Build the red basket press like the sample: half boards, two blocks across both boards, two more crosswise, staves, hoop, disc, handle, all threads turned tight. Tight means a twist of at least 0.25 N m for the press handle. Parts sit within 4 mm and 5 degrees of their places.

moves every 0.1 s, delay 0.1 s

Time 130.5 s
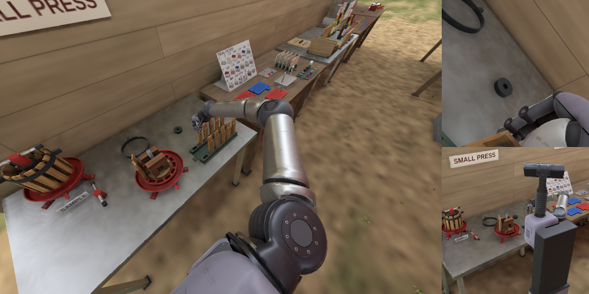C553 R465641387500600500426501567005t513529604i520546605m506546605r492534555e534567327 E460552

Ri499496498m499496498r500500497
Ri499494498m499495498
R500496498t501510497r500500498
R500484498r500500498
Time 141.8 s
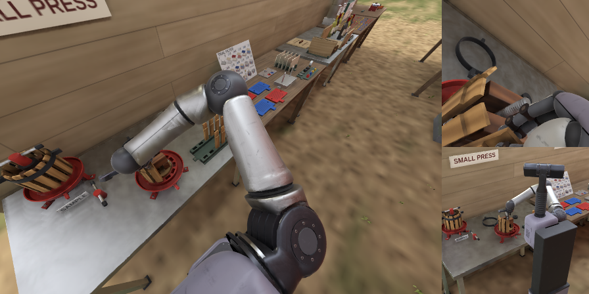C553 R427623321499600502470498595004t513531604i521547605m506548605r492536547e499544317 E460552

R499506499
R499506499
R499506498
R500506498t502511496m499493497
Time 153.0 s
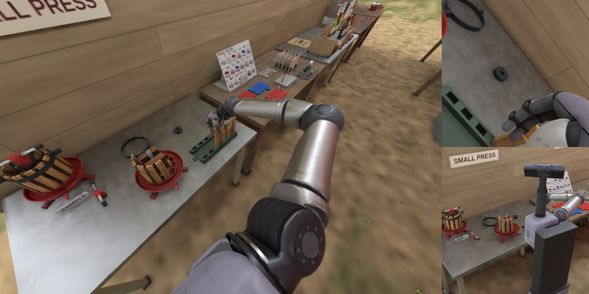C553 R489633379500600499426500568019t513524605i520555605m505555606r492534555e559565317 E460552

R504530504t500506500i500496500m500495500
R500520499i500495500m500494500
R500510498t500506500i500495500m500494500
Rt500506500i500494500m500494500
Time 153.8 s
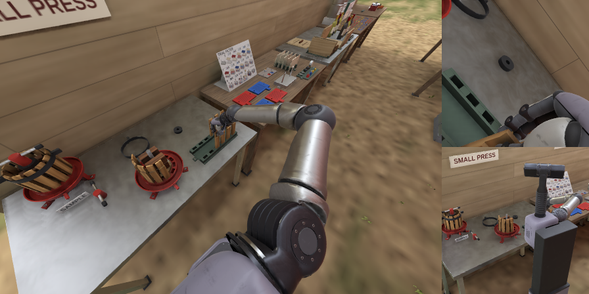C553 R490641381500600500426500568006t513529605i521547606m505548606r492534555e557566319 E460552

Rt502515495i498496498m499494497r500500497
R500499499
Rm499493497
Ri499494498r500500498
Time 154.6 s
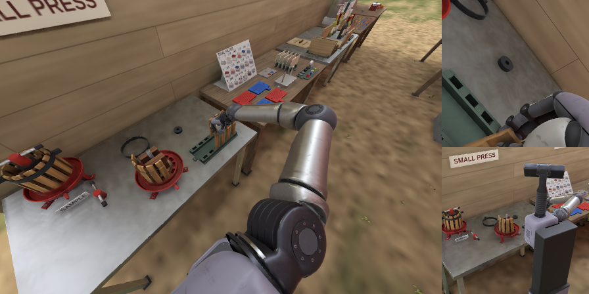C553 R490637380500600500426500568004t513531605i520548605m505547605r492534550e558565318 E460552

R478461474500492500500e511498493
R465468459500488500500r500501498e504496497
R457477449501485500500
R452483444501483500500
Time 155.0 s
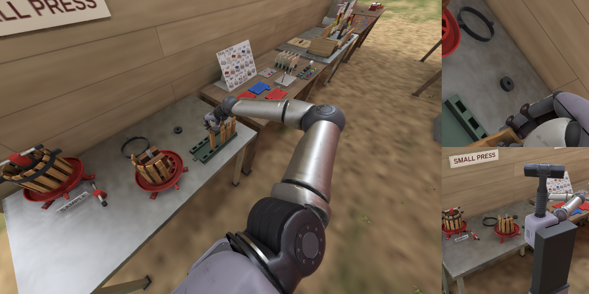C553 R480626369500600500418500558004t513532604i520548605m505547605r492535548e560563317 E460552

R451485442500482501500
R450485442500482501500r500501499
R450485442500483501500e475484509
R451485443500483500500
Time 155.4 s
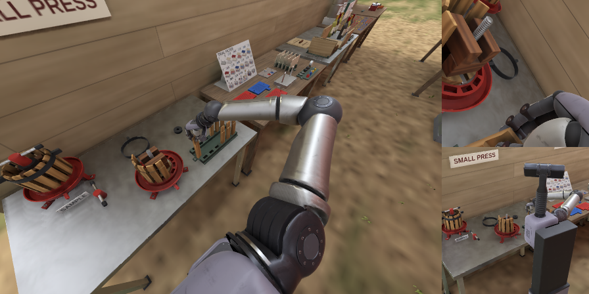C553 R465621351499600501409499541004t513532604i520548605m505547605r492536547e556559318 E460552

R451487446500484500500
R452494458500486501500
R454502473499491501500
R460509489499495501500
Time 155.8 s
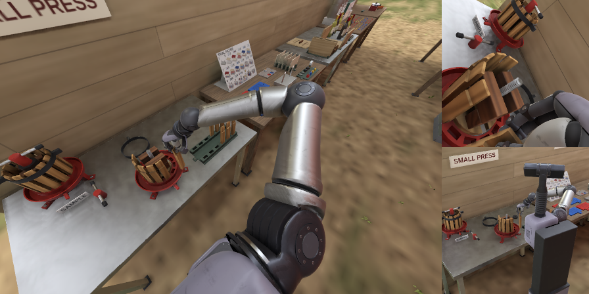C553 R448618334499600501403499524004t513532604i520548605m505547605r492536547e544552322 E460552

R468511499
R480508502
hold
hold
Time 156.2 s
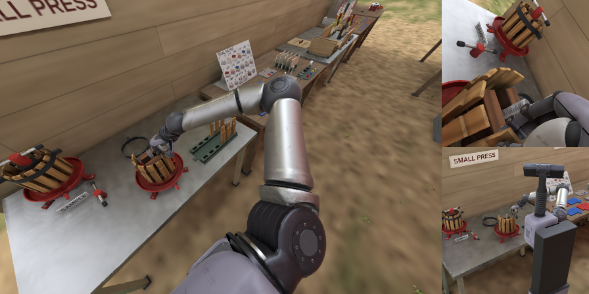C553 R438622333498600500402499521004t513532604i520548605m505547605r492536547e531550324 E460552

Rt500512496
hold
hold
R499499498501498500500
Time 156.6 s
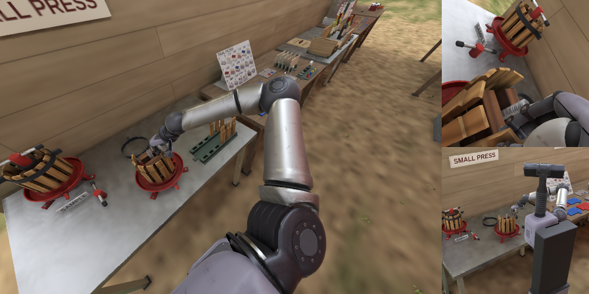C553 R438622333498600500402498521004t512531605i520548605m505547605r492536547e530550324 E460552

R500499498501496500500
R500500498500496500500
R500502498
R500505498
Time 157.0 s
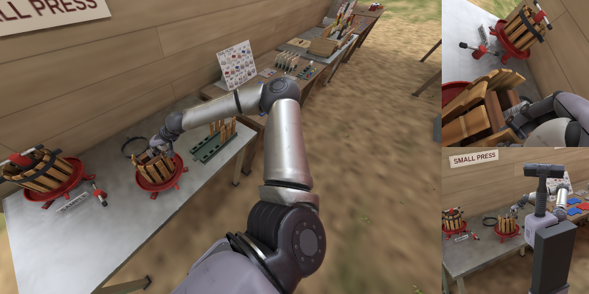C553 R438622333498600500402498518004t512531605i520548605m505547605r492536547e530551324 E460552

R500506499
R500507499
R499506499
R499506499
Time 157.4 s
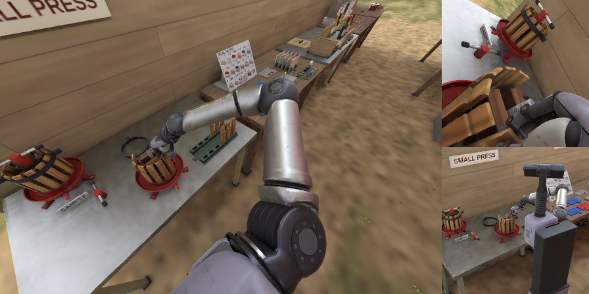C553 R438624333498600500402498517004t512531605i520548605m505547605r492536547e530552324 E460552

R499506499
R500506499e499506502
R500506499
R500505499
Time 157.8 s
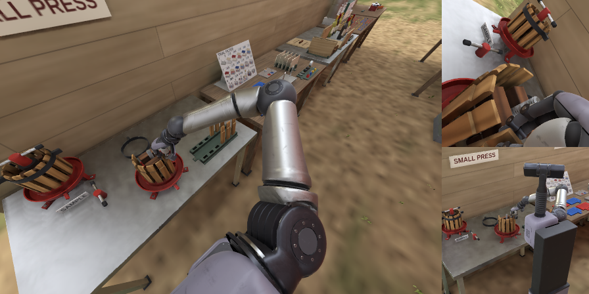C553 R438626333498600500402498517004t512531605i520548605m505547605r492536547e529553325 E460552

R500503500
hold
hold
hold
R499500498t500508498i500496499m500497499
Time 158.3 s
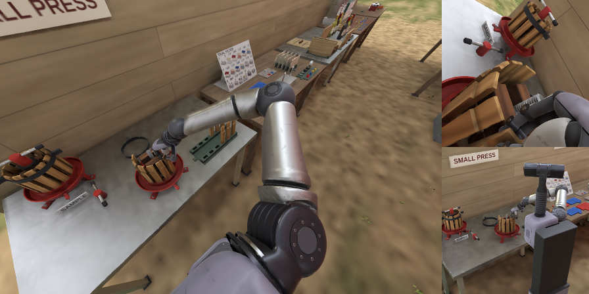C553 R438628333498600500402498517004t512531605i520548605m505547605r492536547e529554325 E460552

Rt500501500i500499500m500499500
Rt500499500i500501500m500501500
R500500499t500498500i500503500m500502500
Rt500497499i500504499m500504499
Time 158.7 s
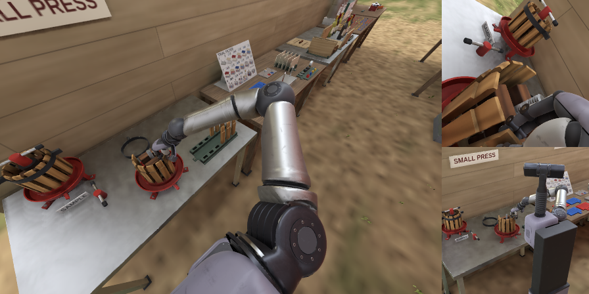C553 R437628333498600500402498517007t512529605i520549606m505548606r492536547e529554325 E460552

R500497499t500494500i500506500m500506500r500499501
R501485501m500506500r500499504
R504472506500502499500t500496500r500499504
R514465523500506499500r500499505
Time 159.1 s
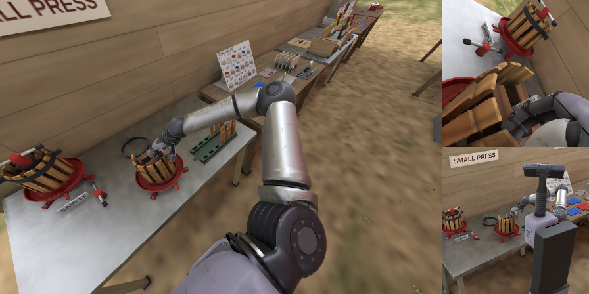C553 R438624334498600500402498518019t512524605i520555605m505555606r492535550e531552324 E460552

R525468540500510499500r500499504
R534478555500513500500r500499504e530507496
R539488562500514500500e526513498
R540497564500514499500e521515499
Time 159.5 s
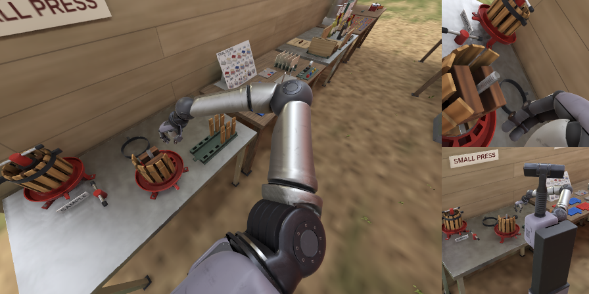C553 R447616348499600500404499529020t512523605i520555606m505556606r492534555e537552323 E460552

R540504564500514499500
R539510563500514499500
R539514563500515499500
R539517563500515499500
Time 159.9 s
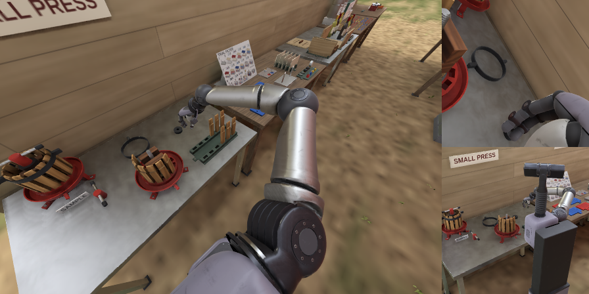C553 R461617371499600499411500545020t512523605i520555606m505556606r492534555e543557323 E460552

R539520562501514499500
R538522561501514499500
R536525558501513499500
R529530546501511500500
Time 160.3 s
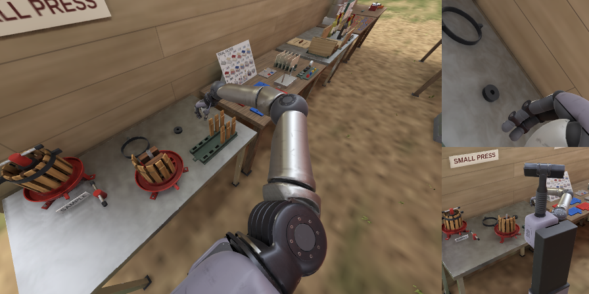C553 R476626396500600499421501562020t512523605i520555606m505556606r492534555e538564326 E460552

R520535532501508500500
R510537516
R504533506t500505500i500495500m500495500
R501522500i500494500m500494500
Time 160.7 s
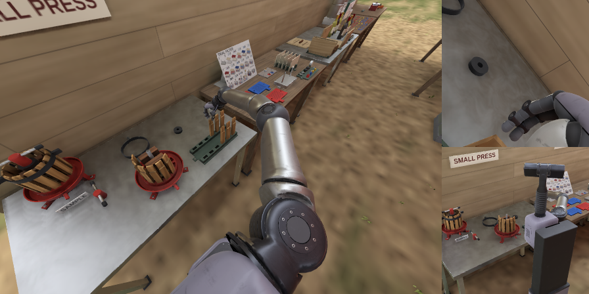C553 R481637404500600499426501567019t512523605i520555606m505556606r492534555e533571327 E460552

Rt500505500i500494500m500494500
R500502498t500505500i500494500m500494500
Rt500505500i500494500m500494500
Rt500505500i500493500m500494500
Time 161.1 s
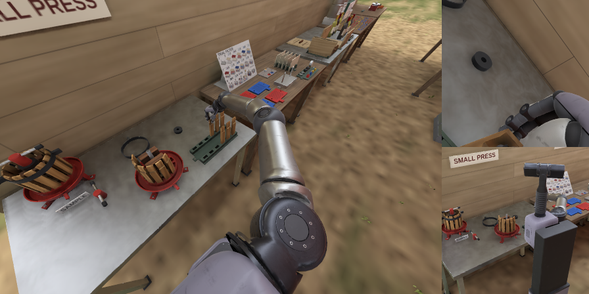C553 R481641405500600500426500567006t512529605i520548606m505548606r492534555e531574327 E460552

Rt501504499i499497499m500498499
Rt501509497i499497498m500497497r500500499
R499500499t502514495i498495498m499496497r500500497
Ri498494497m499495497
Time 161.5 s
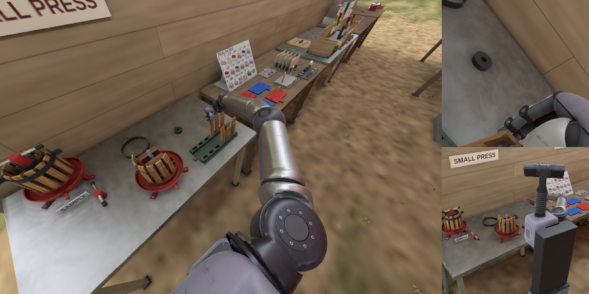C553 R482642405500600500426500567004t512530605i520546606m506547606r492534555e531574327 E460552

hold
Rt501511496m500494497r500500498
R500496499r500500498
R500484499e506494499
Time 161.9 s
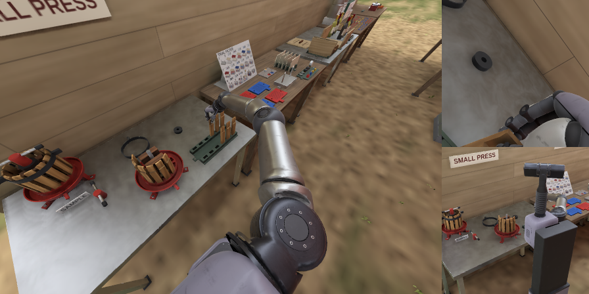C553 R481642405500600500426500567004t512530605i520546605m505547605r492534552e531574327 E460552

R499470496500499500500r500500498e510487499
R491461483500492500500e518480496
R482460467500484500500e522478495
R472468450500476500500i499494498r500501498e525482493
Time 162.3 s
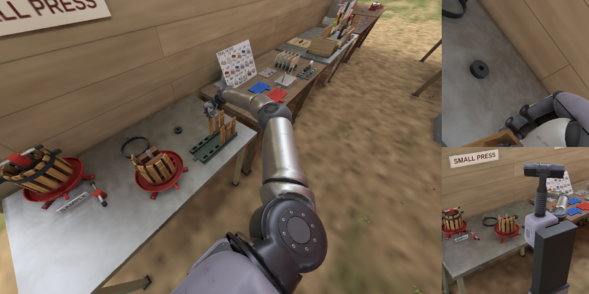C553 R480632402500600500422500563004t512530605i520546605m506547605r492534549e534570327 E460552

R465477439500470501500
R461483432500467501500
R460485431500466501500
R460484430500465501500r500501499
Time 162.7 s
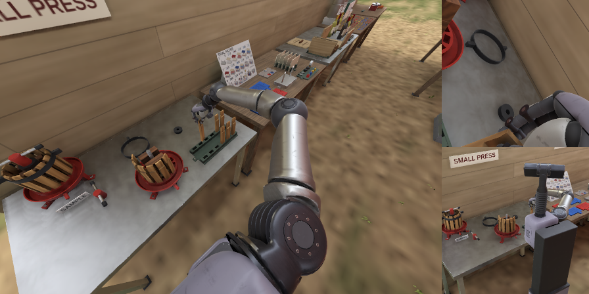C553 R466623378500600500404500527004t512530605i520546606m506547605r492535548e542564325 E460552

R460484431500465501500
R460485431499465501500
R460487434499467501500e483499504
R459494444499474501500
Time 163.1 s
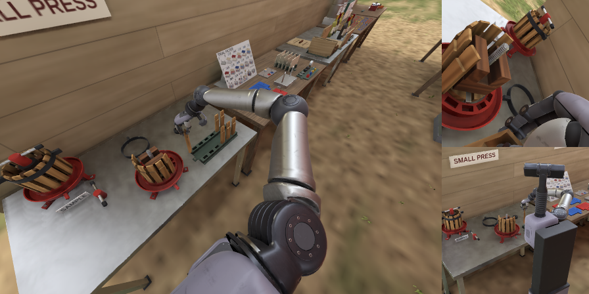C553 R452618355499600500401499486004t512530605i520546606m506547605r492536547e539562325 E460552

R460502457499482500500
R464508472500491500500
R469511483500496500500
R480508491
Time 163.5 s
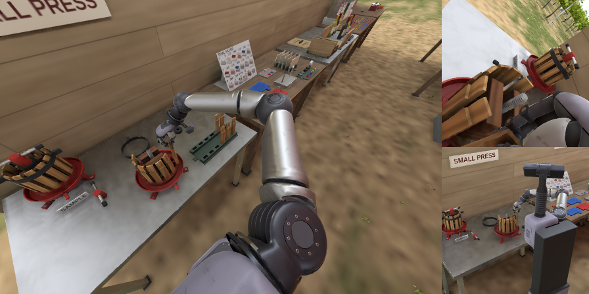C553 R441620343499600500405499470004t512530605i520546606m506547605r492536547e532562327 E460552

hold
R498500498
hold
hold
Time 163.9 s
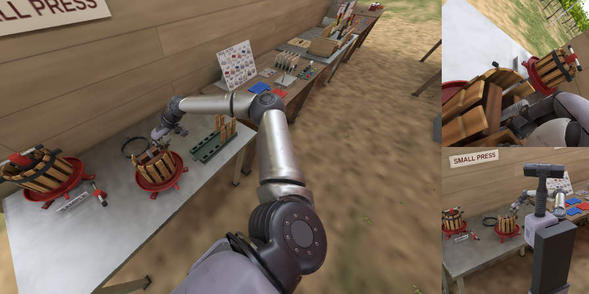C553 R437621342499600499405499470004t512530605i520546606m506547605r492536547e527563327 E460552

hold
R501499499
R502500499
R502501499
R501503499
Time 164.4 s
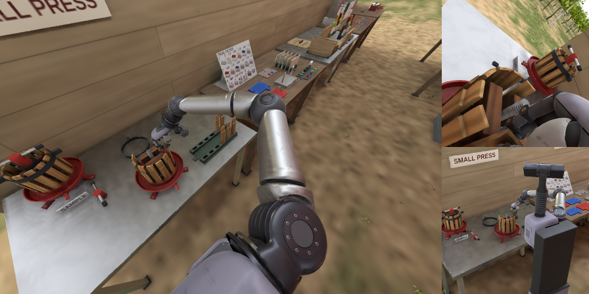C553 R438622342499600499405498470004t512530605i520546606m506547605r492536547e527563327 E460552

R500505499
R499506499
R499506498
R499506498
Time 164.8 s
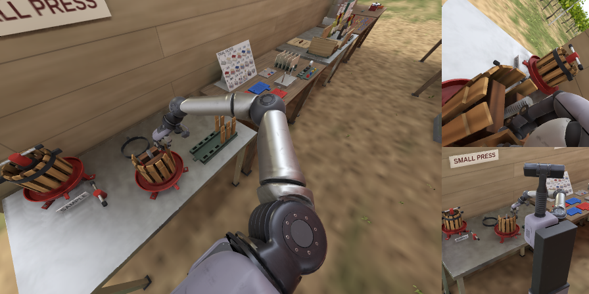C553 R438623342499600499405498470004t512530605i520546606m506547605r492536547e527563327 E460552

R499506498
R499506498
R499506498
R499506498
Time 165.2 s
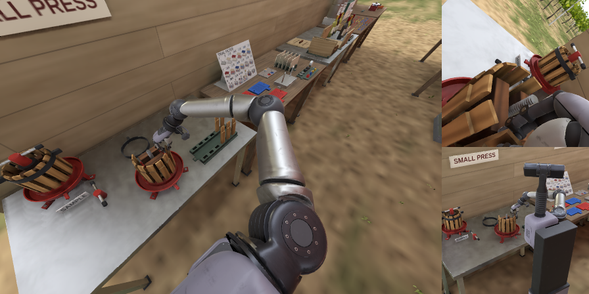C553 R437626342499600499405498470004t512530605i520546606m506547605r492536547e527564327 E460552

R499505499
hold
hold
hold
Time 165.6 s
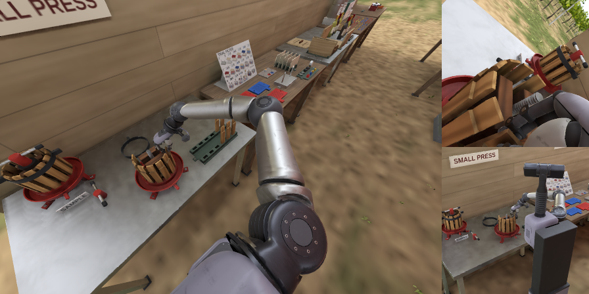C553 R437628342499600499405498470004t512530605i520546606m506547605r492536547e526565327 E460552

Ri499495498m499496498
R500500498t501505498i500498499m500498499
Rt500499500i500501500m500501500
Rt500498500i500502500m500501500
Rt500497500i500503500m500503500
R500497499t500496500i500504500m500504500
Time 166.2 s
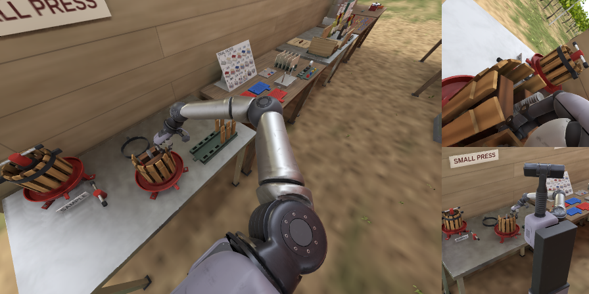C553 R437628342499600499405498470007t512528605i520548606m505548606r492536547e526565327 E460552

R501486500500501500500t500494500i500507500m500507500r500499503
R505473503500503500500t500496500r500499504
R519466514500511500500m500503500r500499505e524488496
R535467526500518500500i500501500r500499505
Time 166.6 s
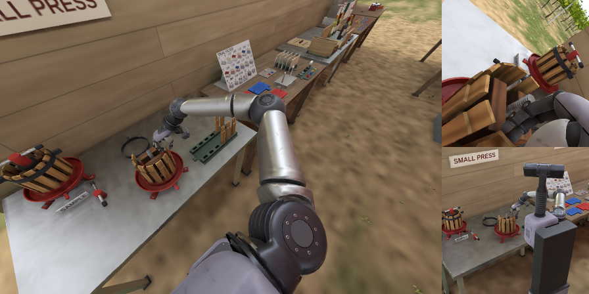C553 R438623343499600499404498472019t512523604i520555606m505555606r492535550e527563327 E460552

R549476536500524500500r500499504
R555487541500526500500r500500503
R556497542500527499500
R556504542500527499500
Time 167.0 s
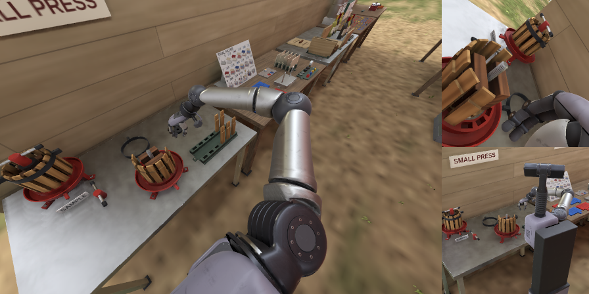C553 R457615358498600500400498504020t512523604i520555606m505555606r492534555e545560323 E460552

R556510543500527499500e534511488
R556514543500527499500
R556518542500527499500
R555521541500527499500
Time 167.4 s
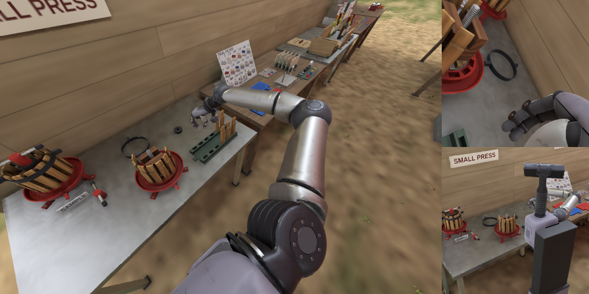C553 R475619372499600500406499533020t512523604i520555606m505555606r492534555e553563320 E460552

R554523541501527499500
R550525539501525499500
R538530530501519499500
R525536519500513500500
